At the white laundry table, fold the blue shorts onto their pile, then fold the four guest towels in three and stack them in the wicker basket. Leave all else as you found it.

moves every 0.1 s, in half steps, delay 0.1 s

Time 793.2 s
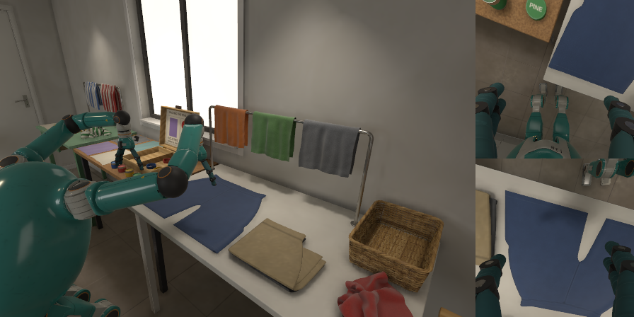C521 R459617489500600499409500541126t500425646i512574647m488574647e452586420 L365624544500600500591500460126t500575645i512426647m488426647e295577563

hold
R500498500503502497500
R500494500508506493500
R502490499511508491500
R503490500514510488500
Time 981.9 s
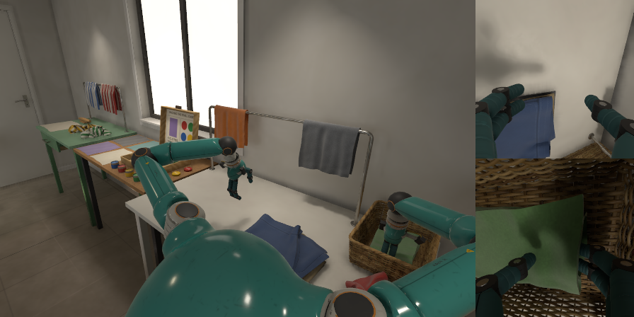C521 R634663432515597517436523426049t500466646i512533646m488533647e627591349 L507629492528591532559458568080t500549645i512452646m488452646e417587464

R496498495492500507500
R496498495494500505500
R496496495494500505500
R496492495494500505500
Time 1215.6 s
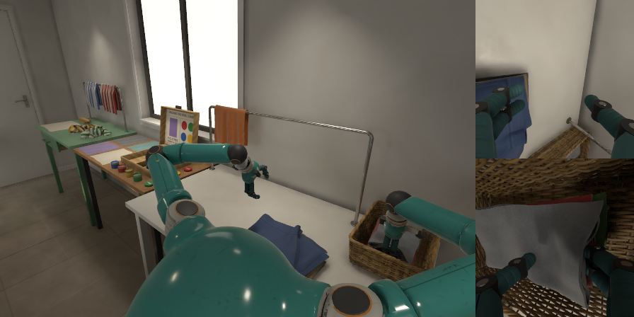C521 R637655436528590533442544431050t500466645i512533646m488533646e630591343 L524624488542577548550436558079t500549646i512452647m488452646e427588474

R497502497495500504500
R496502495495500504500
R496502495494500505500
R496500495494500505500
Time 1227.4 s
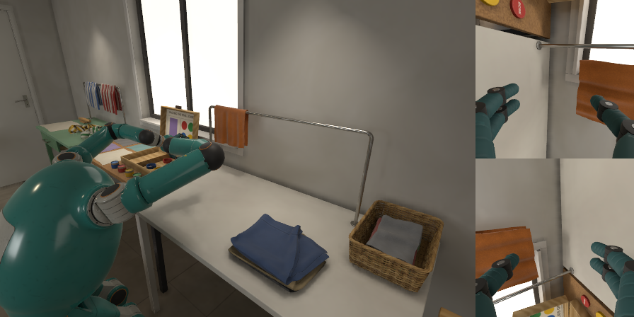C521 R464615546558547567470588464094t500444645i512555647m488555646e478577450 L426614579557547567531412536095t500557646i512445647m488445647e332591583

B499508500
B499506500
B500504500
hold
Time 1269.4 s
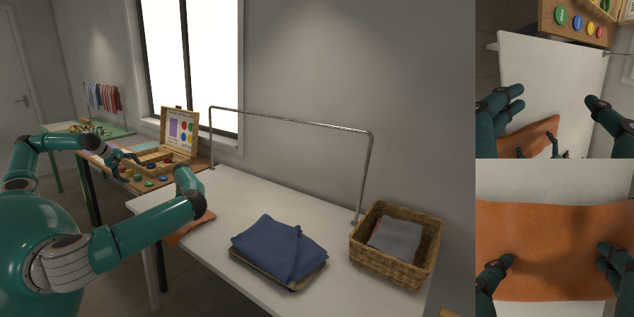C521 R442669493500600500439500421110t500436646i512563647m488563647e465607422 L376625526541577549549436559080t500549646i512452647m488452647e279587509

R499462496508502493500t500506501i500495501m500496500
R496452493509504492500t500515502i500489502m500489502
R494454490511504491500t500522502i500483502m500483502
R490464488515502490500t500499499i500500499m500500499
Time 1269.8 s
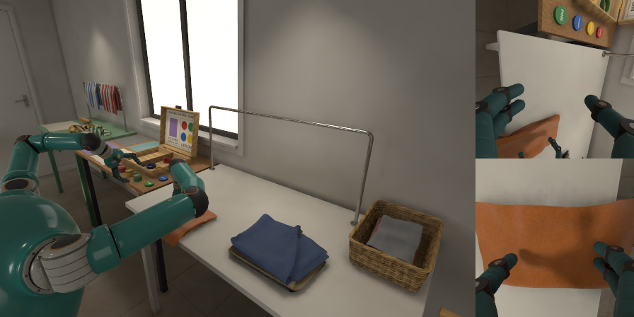C521 R441661492505600505437507423095t500444647i512557648m488558648e467603420 L376625526541577549549436559080t500549646i512452647m488452647e279587509

R487476485518502487500t500498499i500500499m500500499
R480482477518502484500t500507499i500493499m500493499e514476477
R474486470520500483500t500497499i500502499m500503499e511476480
R472490464521500482500t500505500i500495500m500495500e511480480
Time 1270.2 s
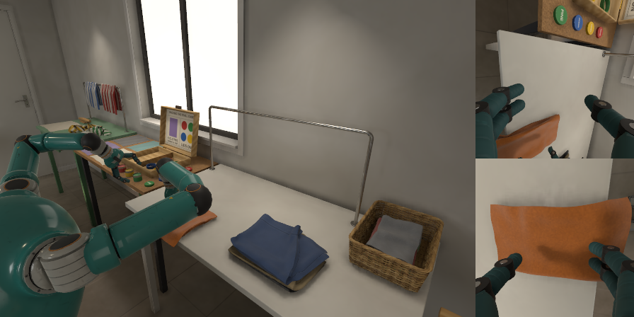C521 R438656488516597518438524426082t500451647i512550647m488551648e470598415 L376625526541577549549436559080t500549646i512452647m488452647e279587509

R468492459521500482500t500496499i500502499m500503499e507484486
R465496459521500482500t500498499i500501499m500499499e503484495
R466496461521500482500t500499499i500500499m500499499e498486501
R466502461520500483500t500502500i500498500
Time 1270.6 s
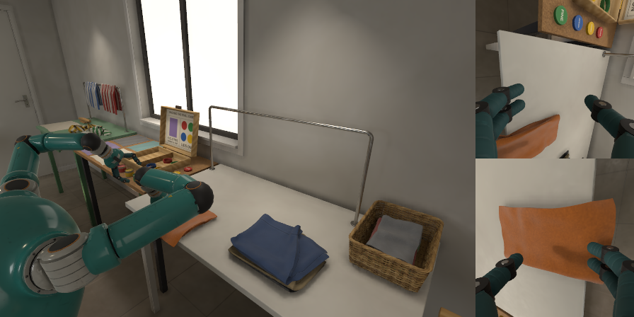C521 R431654480529589535443545431086t500448646i512551647m488552647e472594412 L376624526541577549549436559080t500549646i512452647m488452647e279588509

R466512461518500484500t500509500i500493500m500495500
R467518462518500484500t500503500i500497500m500498500
R469524464518500484500t500510499i500492500m500491500
R474526470518500484500t500498500i500499500m500497500
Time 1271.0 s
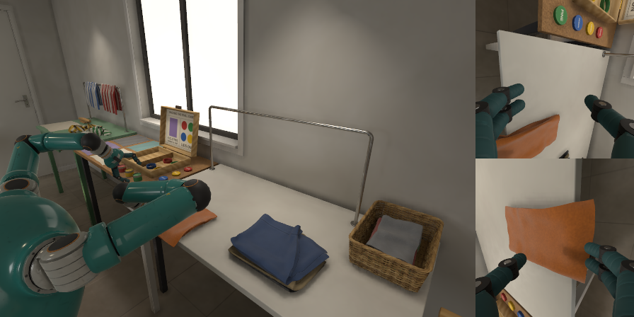C521 R424657471540579547450562439077t500453646i512547647m488548647e470594415 L376625526541577549549436559080t500549646i512452647m488452647e279587509

R479528476518500484500t500502500i500495500m500495500
R487528485514500488500t500511499i500489499m500489499e468510533
R492528491511500491500t500499500i500498500m500498500e469492529
R495530494509500492500t500499500i500502500m500501500e468494527
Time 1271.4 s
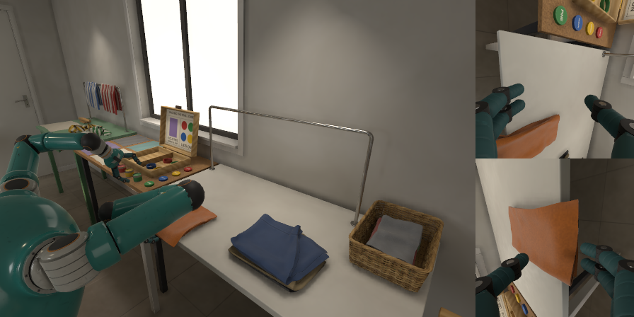C521 R421662467547568556457574448062t500460645i512539646m488540646e464598423 L376624526541577549549436559080t500549646i512452647m488452647e279587509

R496534495508500493500e470500526
R497534500506500495500i500503500e477506522
R499532498505500496500m500501500e477508520
R499518498e486502512
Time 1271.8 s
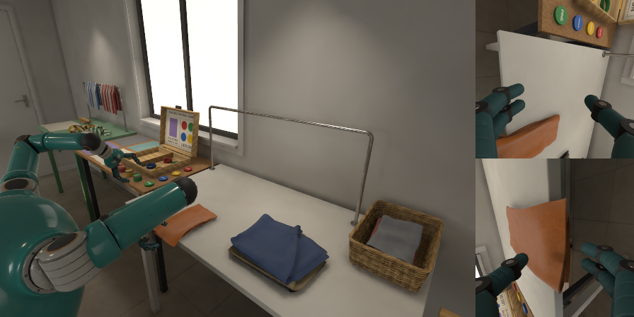C521 R420670466550562560460578452070t500456646i512543646m488543646e458598428 L376625526541577549549436559080t500549646i512452647m488452647e279587509

Re495496504
hold
hold
R508514509503500497500
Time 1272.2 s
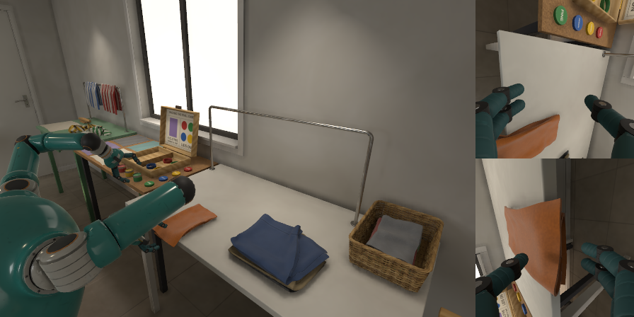C521 R420671466551561561461579453070t500456646i512543646m488543646e456598430 L376625526541577549549436559080t500549646i512452647m488452647e279588509

R517526520507502496500
R521524524507502496500
R522516526506500495500
R522506526508500493500
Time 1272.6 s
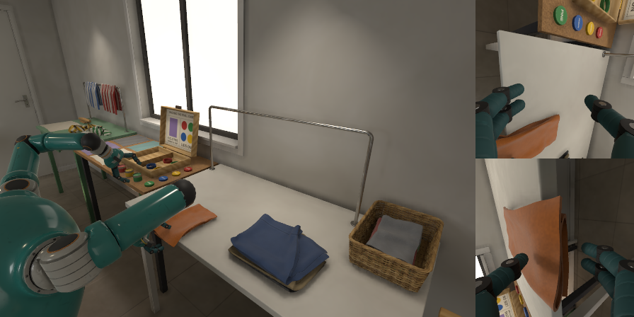C521 R423675470553557563463582457070t500456646i512543646m488543646e456601430 L376625526541577549549436559080t500549646i512452647m488452647e279588509

R519498526508500493500
R516484518506500495500
R509472511506500495500
R503466503
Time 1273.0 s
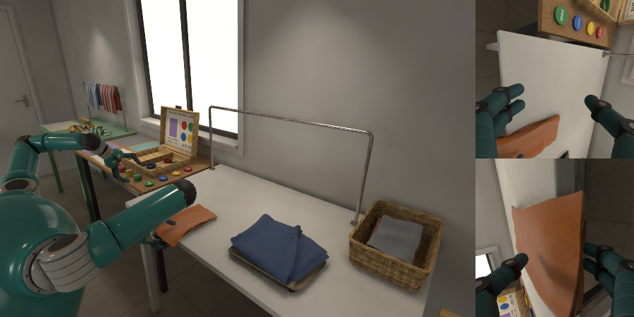C521 R428673475555551566467586461070t500456646i512543646m488543646e456601430 L376625526541577549549436559080t500549646i512452647m488452647e279588509

R500468500
R500468500
R501470502
R503470503
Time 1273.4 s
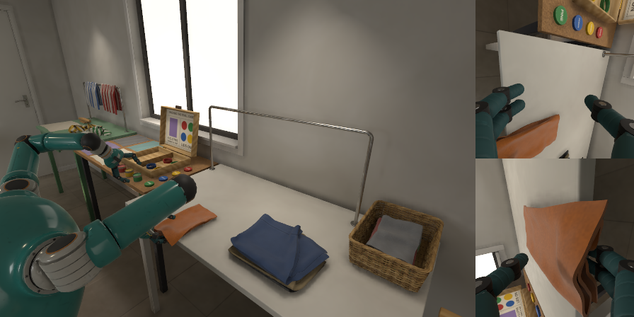C521 R428666475556550566467586462070t500456646i512543646m488543646e457596428 L376625526541577549549436559080t500549646i512452647m488452647e279588509

R504474505
R504484505
hold
hold
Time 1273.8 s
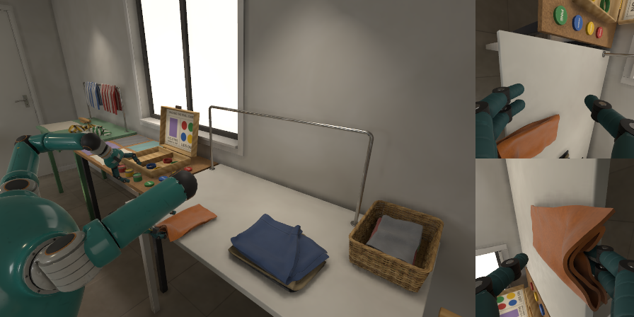C521 R428662476556550566467586462070t500456646i512543646m488543646e458592426 L376625526541577549549436559080t500549646i512452647m488452647e279588509

hold
hold
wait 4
R499504498t500502500i500498500m500498500
R497506497t500510499i500492500m500492500
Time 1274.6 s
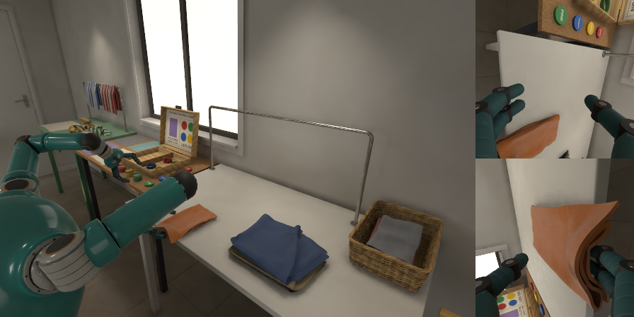C521 R428662476556550566467586462070t500456646i512543646m488543646e458592426 L376625526541577549549436559080t500549646i512452647m488452647e279588509

R497506497t500505500i500495500m500495500
R499506498t500505500i500495500m500495500
R499506498t500503500
R499506498t500511498i500492499m500492499
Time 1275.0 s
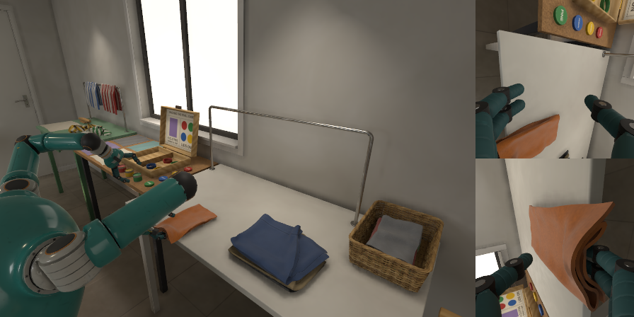C521 R428663476556550566467586462058t500462645i512537646m488538647e458593427 L376625526541577549549436559080t500549646i512452647m488452647e279588509

R497506497t500503500i500497500m500497500
R497506497t500504500i500495500m500495500
R497506497t500502501i500496500m500496500
R497506497t500504500i500496500
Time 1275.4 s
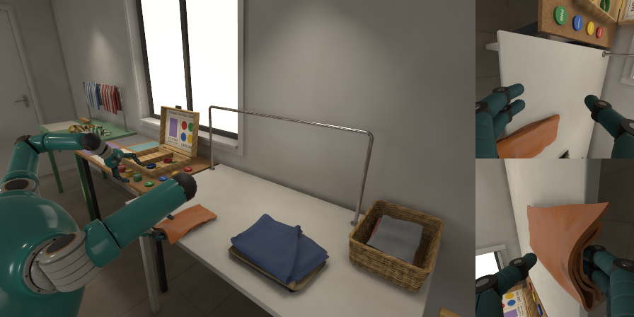C521 R427665475556550566467586462047t500468645i512533646m488533646e457594428 L376625526541577549549436559080t500549646i512452647m488452647e279588509

R499506498t500504500i500495500m500495500
R499506498t500504500i500496500m500496500
R497504497t500504500i500496500m500496500
R497504497t500504500i500496500m500496500
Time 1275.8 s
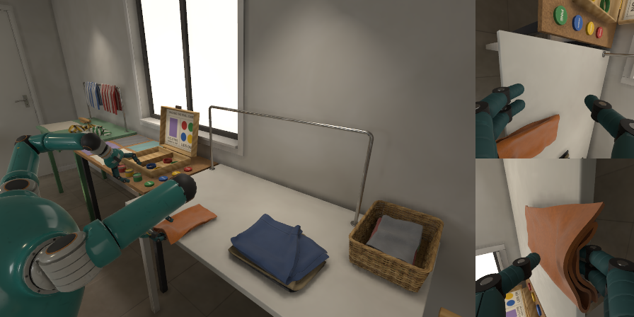C521 R427666474556550566467586462037t500473645i512528646m488528646e457596428 L376625526541577549549436559080t500549646i512452647m488452647e279588509

R497506497t500504500i500496500m500496500
R497506497t500504500i500492500m500492500
R499506498t500504500i500496500m500496500
R499506498t500504500i500493500m500493500
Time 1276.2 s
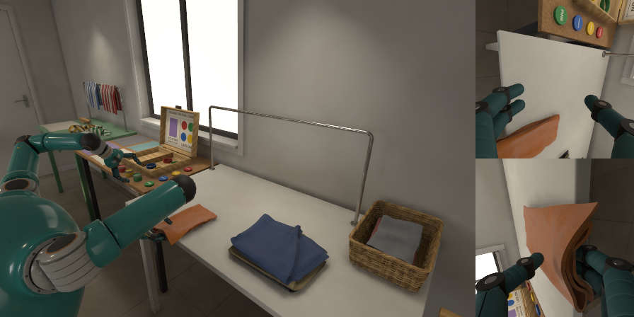C521 R426667474556550566467586462027t500478645i512522646m488522646e457597429 L376625526541577549549436559080t500549646i512452647m488452647e279588509

R497506497t500504500
R497506497t500504500i500492500m500492500
R497506497t500504500i500496500m500496500
R499506498t500504500i500496500m500496500
